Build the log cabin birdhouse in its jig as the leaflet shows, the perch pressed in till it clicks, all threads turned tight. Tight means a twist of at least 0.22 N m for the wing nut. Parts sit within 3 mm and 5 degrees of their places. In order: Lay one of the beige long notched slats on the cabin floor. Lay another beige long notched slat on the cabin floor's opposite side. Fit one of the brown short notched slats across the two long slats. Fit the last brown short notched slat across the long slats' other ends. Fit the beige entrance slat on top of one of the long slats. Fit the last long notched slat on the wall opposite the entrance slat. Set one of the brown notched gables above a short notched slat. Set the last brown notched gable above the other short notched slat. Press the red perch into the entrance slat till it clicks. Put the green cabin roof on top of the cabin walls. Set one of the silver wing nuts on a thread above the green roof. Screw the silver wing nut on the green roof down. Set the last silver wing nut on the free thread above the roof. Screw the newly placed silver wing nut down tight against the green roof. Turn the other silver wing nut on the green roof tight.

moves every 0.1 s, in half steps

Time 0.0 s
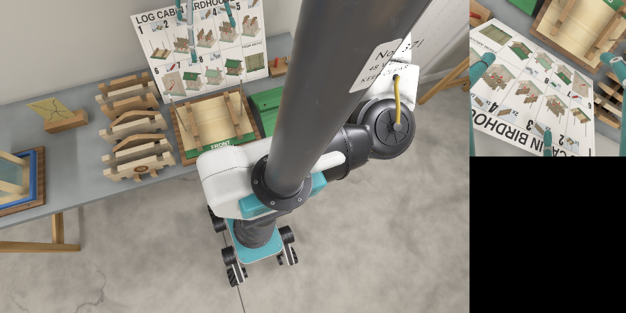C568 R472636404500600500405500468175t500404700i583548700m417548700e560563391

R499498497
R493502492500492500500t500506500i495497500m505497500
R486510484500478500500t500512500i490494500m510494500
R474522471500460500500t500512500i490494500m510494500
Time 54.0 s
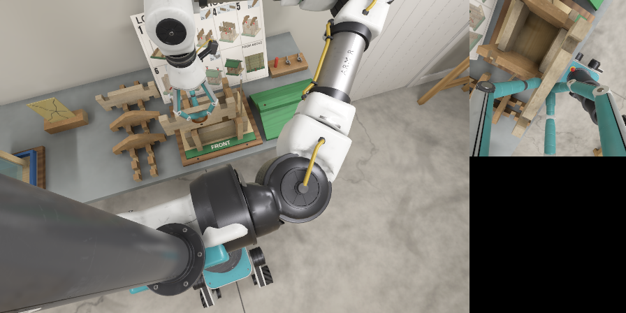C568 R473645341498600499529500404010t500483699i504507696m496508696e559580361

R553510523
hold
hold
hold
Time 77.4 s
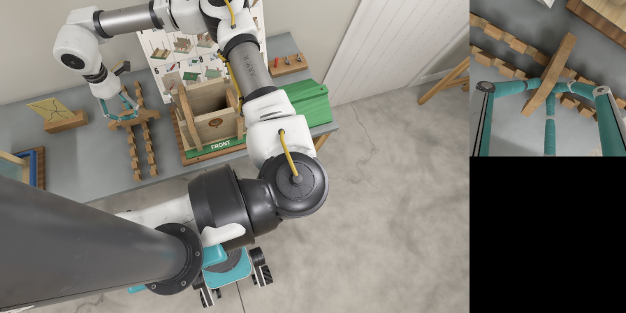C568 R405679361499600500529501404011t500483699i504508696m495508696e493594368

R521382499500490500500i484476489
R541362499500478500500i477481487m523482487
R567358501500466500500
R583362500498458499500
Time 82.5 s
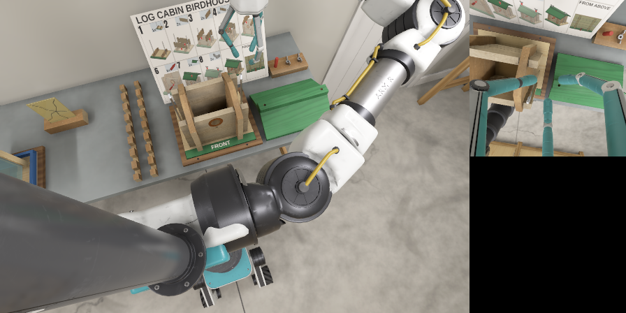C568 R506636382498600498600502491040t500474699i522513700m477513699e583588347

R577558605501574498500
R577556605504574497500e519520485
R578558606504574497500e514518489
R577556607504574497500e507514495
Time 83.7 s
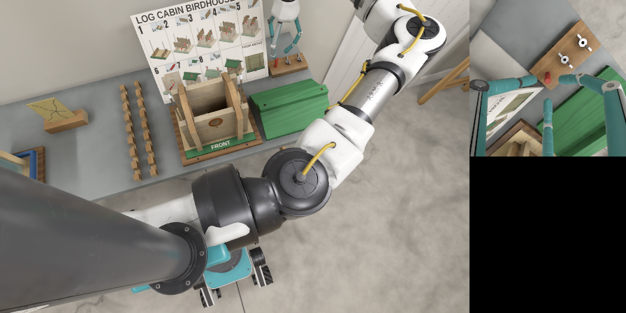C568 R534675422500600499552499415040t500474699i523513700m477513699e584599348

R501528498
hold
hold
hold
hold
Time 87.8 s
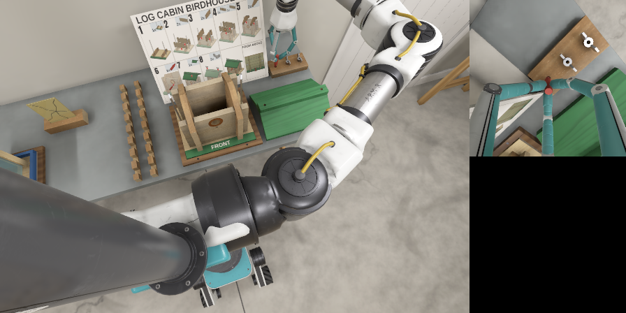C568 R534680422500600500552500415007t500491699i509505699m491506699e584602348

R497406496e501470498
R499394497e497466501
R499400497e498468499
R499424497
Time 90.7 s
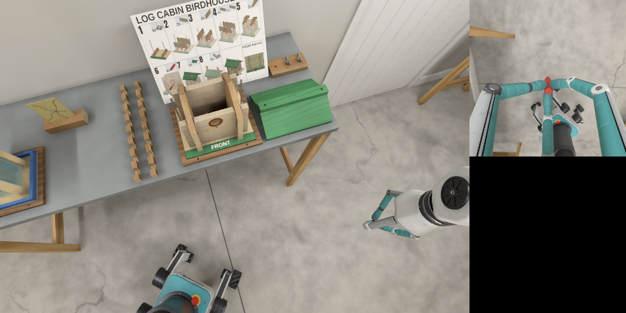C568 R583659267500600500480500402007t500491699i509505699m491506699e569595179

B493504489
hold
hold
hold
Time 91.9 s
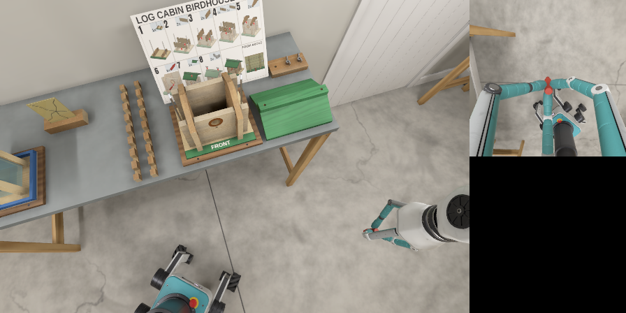C568 R582660264498600502478502402007t500491699i509505699m491506699e568596174

R432526580547492540500
R418532593557492547500
R409532599560494549500
R401532600560498549500
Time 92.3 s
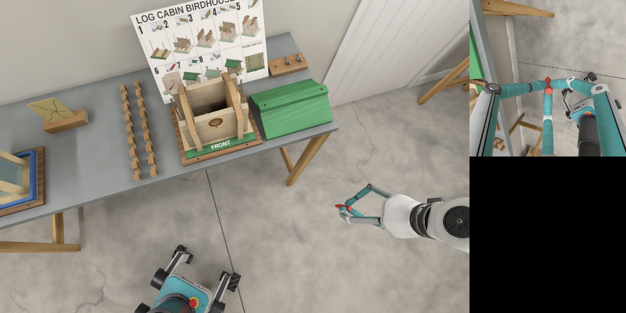C568 R568665281473591530480525405007t500491699i509505699m491505699e568603172

R397532595558502548500
R393530591557506547500
R389530585555508546500e492572485
R385528580552512543500
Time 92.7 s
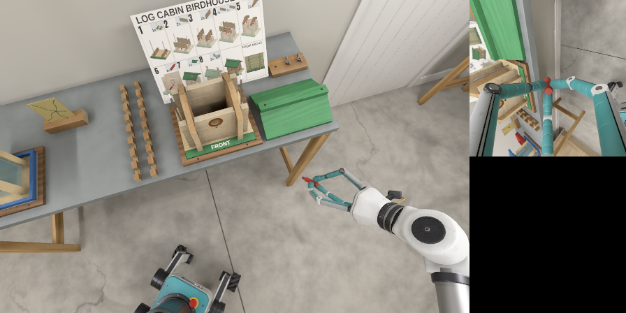C568 R549669298452568555470546417007t500491699i509505699m491506699e567614170

R380528576549514541500
R374524570543518538500
R370524564540522536500
R367520558536524534500
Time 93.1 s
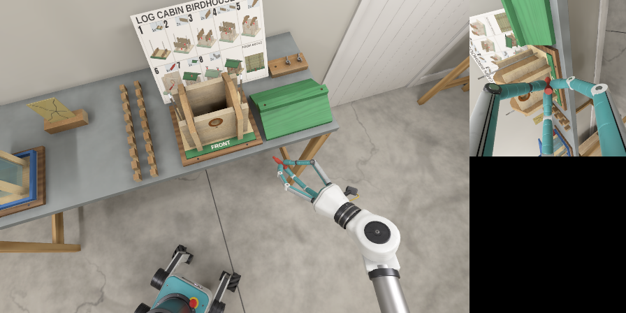C568 R529671312445540573452557433007t500491699i509505699m491506699e564628170

R366518550533526533500
R363514544528528533500
R361512539525530531500
R356508534523534530500
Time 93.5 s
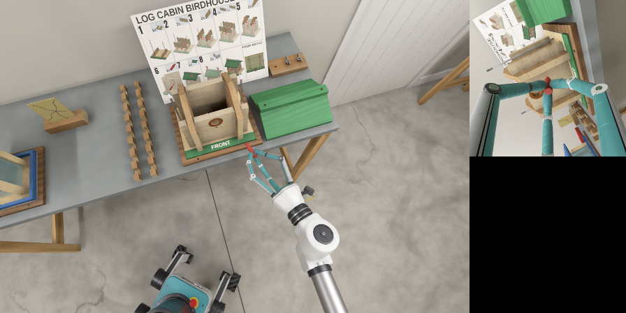C568 R507673321451518586434556451007t500491699i509505699m491506699e555650170

R358504526519536528500
R380500519514532525500
R409496511509526518500
R444496507505516512500t500511496i483490492m516491493
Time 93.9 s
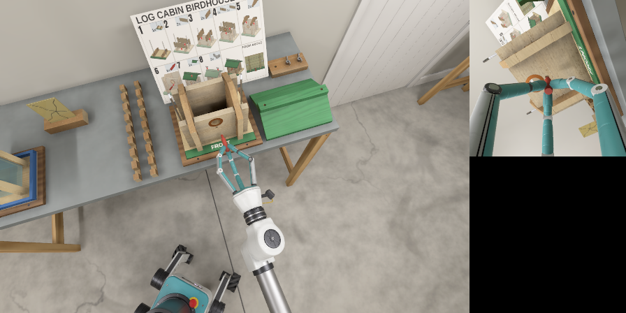C568 R488673325466504594419549468007t500491699i509505699m491506699e534676170

hold
hold
R496498500502502501500
R496498498
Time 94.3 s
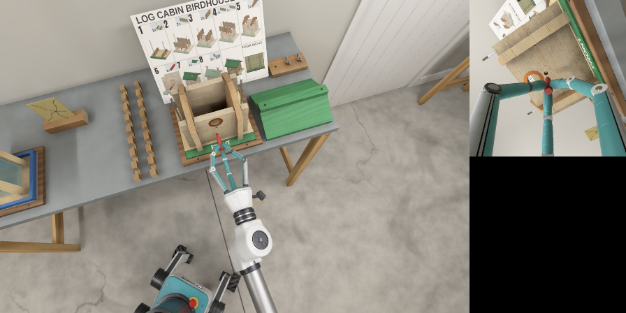C568 R485673326469502595417547472007t500491699i509505699m491506699e528680170

hold
hold
R497496514
R496496529
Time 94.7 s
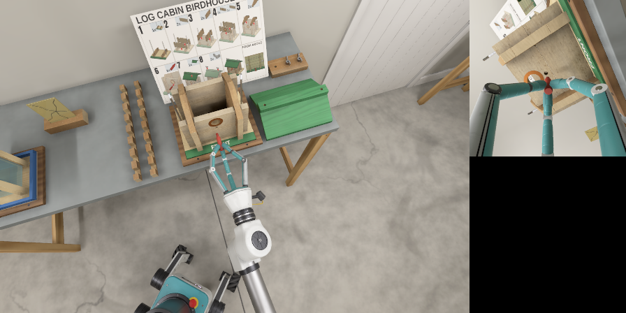C568 R485673326469502595416547472007t500491699i509505699m491506699e527681170

R496496529
hold
R497498505
hold
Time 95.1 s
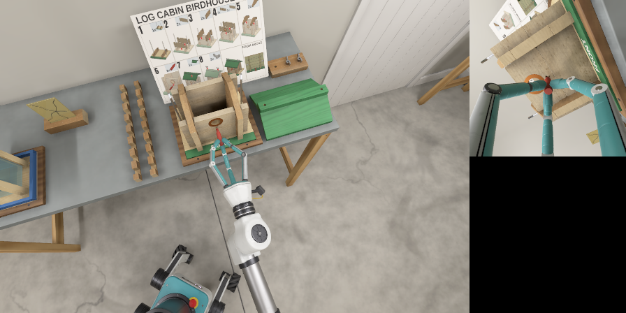C568 R485672330469502595416547472007t500491699i509505699m491506699e527681174

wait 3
R498498499
R498500499
hold
hold
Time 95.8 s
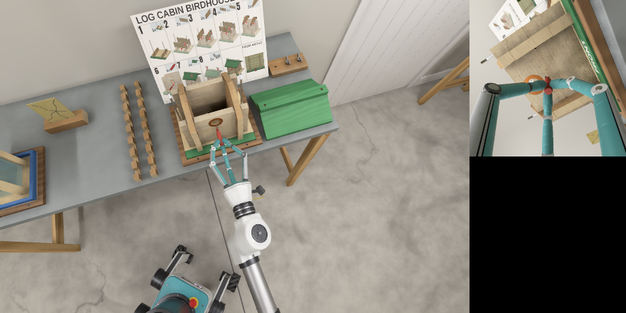C568 R485673330469502595416547472007t500491699i509505699m491506699e527681174

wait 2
R496496503
R495496506
R493498510
R494498512
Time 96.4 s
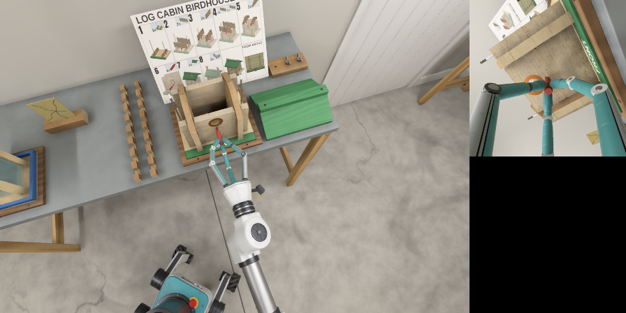C568 R485673331469502595416547472007t500491699i509505699m491506699e527681175

R494498512
R493496514
R493498514
R493498514
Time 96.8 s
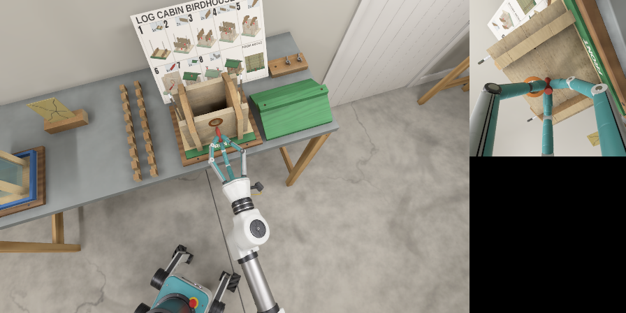C568 R484673333469502595416547472007t500491699i509505699m491506699e526681177

R494498512
R494498512
hold
hold
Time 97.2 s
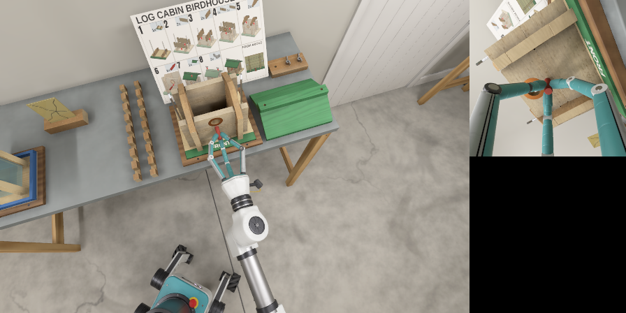C568 R483673335469502595416547472007t500491699i509505699m491505699e526681179

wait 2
R496498500
R497498496
R498498495
R499498493
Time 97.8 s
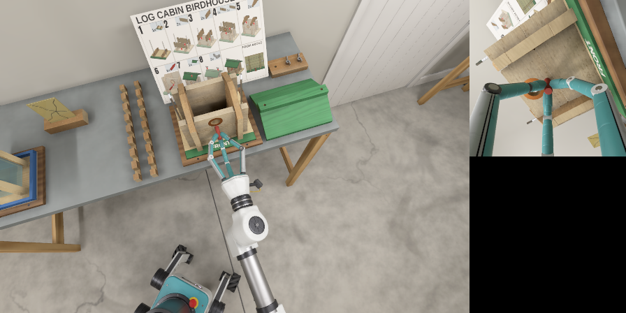C568 R483673335469502595416547472007t500491699i509505699m491505699e526681179

R500498491
hold
hold
hold
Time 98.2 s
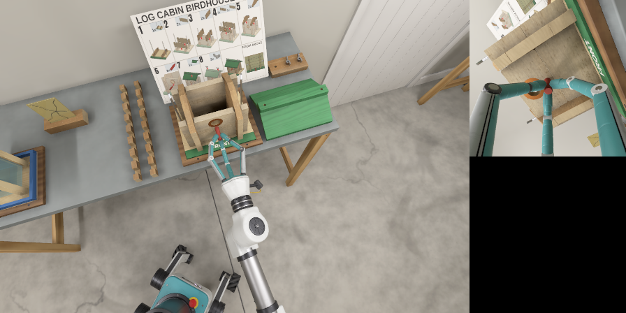C568 R484673334469502595416547472007t500491699i509505699m491505699e526681178

hold
Ri483492493m515490494
R498498499t500505498i492496497m507495497
R497498501t500499500i501500500m500501500
Ri501500500m499501500
R497496496t500499500i501501500m499501500
R505496478t500498500i501501500m499501500
R517496457500498500500t500497500i503501500m498501500
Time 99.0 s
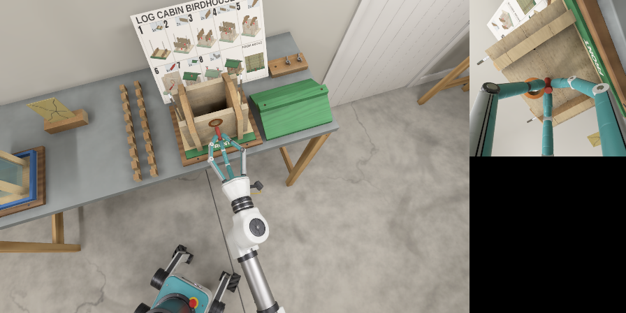C568 R484673333469502595416547472013t500488699i511506699m488507699e526681178

R543494443496492498500t500490500i508504500m492504500
R570490439490486497500t500485500i512507500m487507500
R593488446484478496500t500482500i515509500m484509500
R611486451480474494500t500483500i515509500m485509500
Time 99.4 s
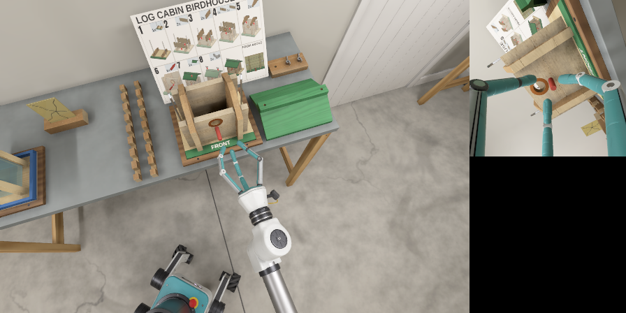C568 R495672324462507592420547463047t500470699i525514699m474515699e539671169

R617484452477472493500
R622482450473472491500
R620482445471474490500
R620482438468476488500i501501500e570340482
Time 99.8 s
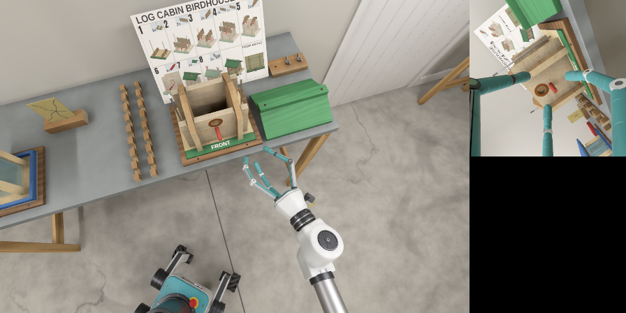C568 R514671315449522583429544445063t500462699i533519699m467519699e558644166

R616482432467478485500e551358479
R614478423465480484500
R611480415463482481500
R608480407459484479500
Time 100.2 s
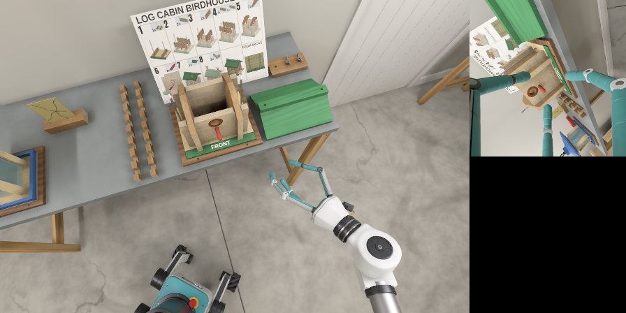C568 R532669302444541571439538430064t500462699i533519699m467519699e565623162

R604480398457486474500
R601480392456488473500
R593478384456492468500
R586480380454494467500
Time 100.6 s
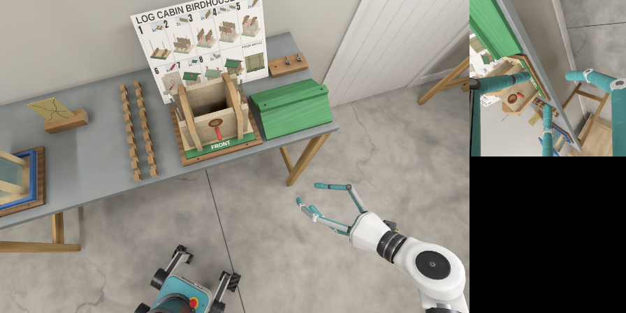C568 R549668283448565556448528419064t500462699i533519699m467519699e567611156

R579480377455496465500
R572480373454496463500
R565480369455498461500
R559480368454500458500
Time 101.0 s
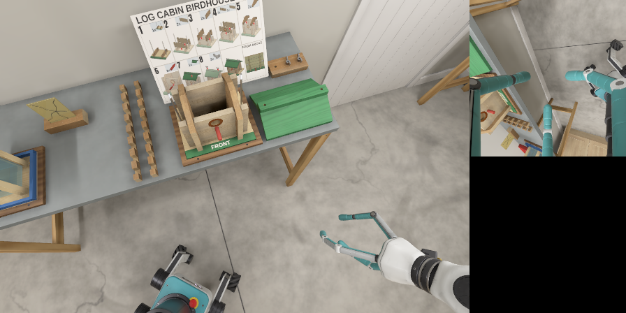C568 R562667261463586536454517413064t500462699i533519699m467519699e566605149

R551482366455502457500
R546482366455502457500
R538484369457502457500
R531486379460504459500
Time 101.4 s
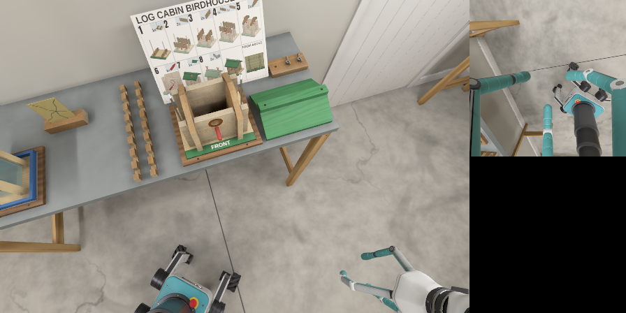C568 R572665237486598514454506411064t500462699i533519699m467519699e564602141

R522488401466504465500
R515492427475502474500
R507492456483500485500
R502496479
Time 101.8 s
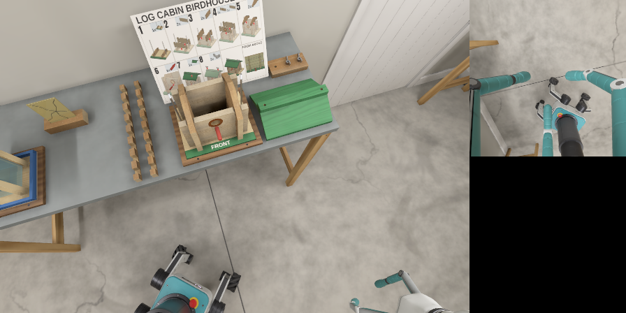C568 R576665225500600501453501412064t500462699i533519699m467519699e562601136

hold
hold
hold
hold
B503498506
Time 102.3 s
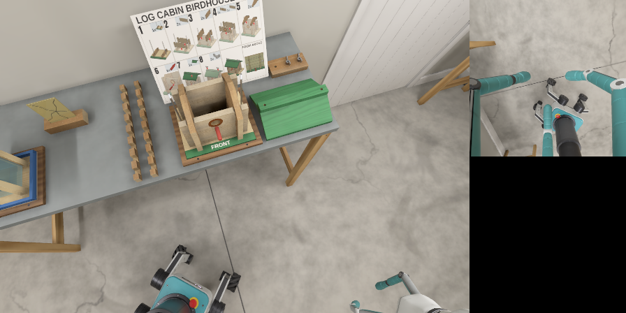C568 R576665224500600500453500411064t500462699i533519699m467519699e563601136

B508494516
B515490527
B521487538
B526484549
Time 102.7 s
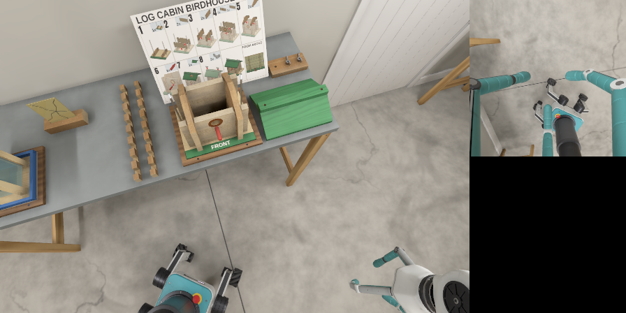C568 R578665239500600500460500408064t500462699i533519699m467519699e572601151

B531481558
B535479565
B538478570
B541477575
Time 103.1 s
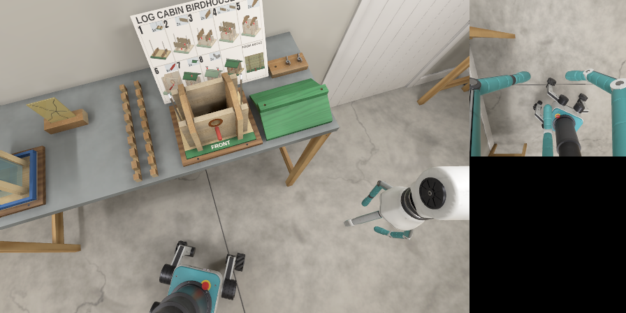C568 R579665278500600500479500402064t500462699i533519699m467519699e589601190

B543476578
B543475579
B542476577
B540477574
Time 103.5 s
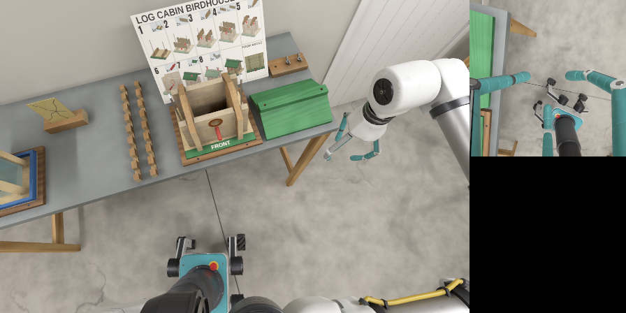C568 R569665324500600500502500400064t500462699i533519699m467519699e599601241

B538478570
B534480564
B530482556
B525485547
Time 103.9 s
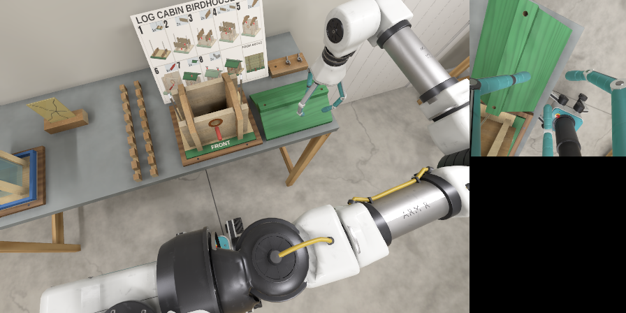C568 R555665357500600500520500402064t500462699i533519699m467519699e599601285

B519488537
B513491526
B508495515
hold
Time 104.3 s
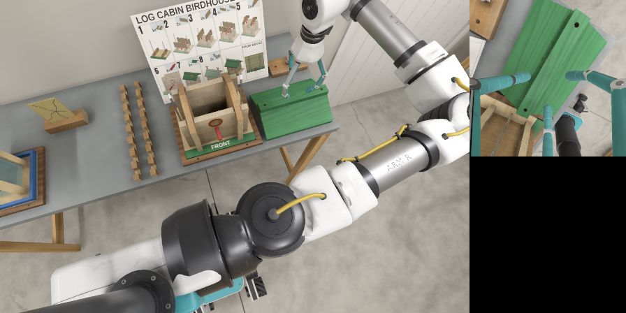C568 R543665375500600500530500404064t500462699i533519699m467519699e596601303

hold
hold
hold
hold
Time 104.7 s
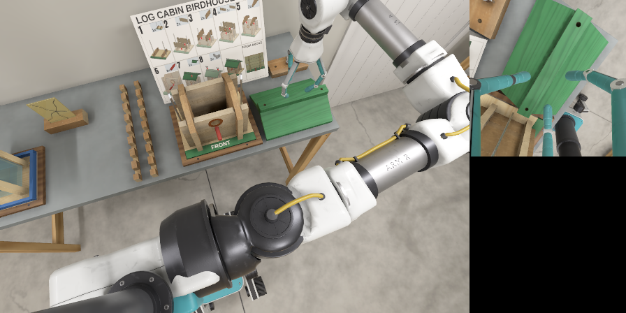C568 R543665374500600500530500404064t500462699i533519699m467519699e596601303

R507518495
R512540490
R515562488500502500500
R515570488
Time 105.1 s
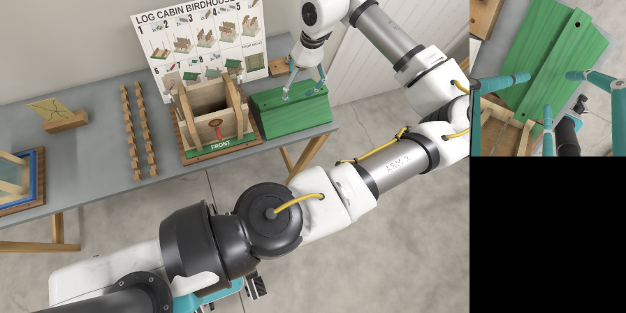C568 R545670374500600500529500404064t500462699i533519699m467519699e597601301

R511566492
R505558494
R502538496
hold
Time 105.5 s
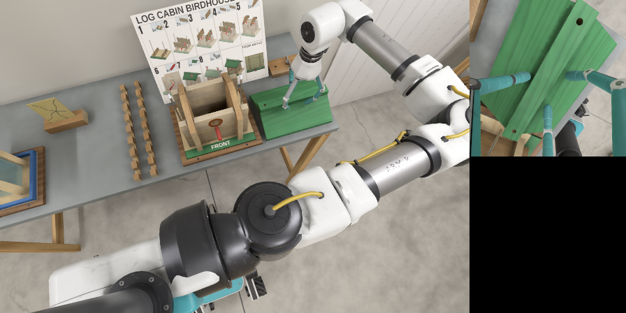C568 R546680373500600500529500404064t500462699i533519699m467519699e597602300

hold
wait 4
R496496498
hold
hold
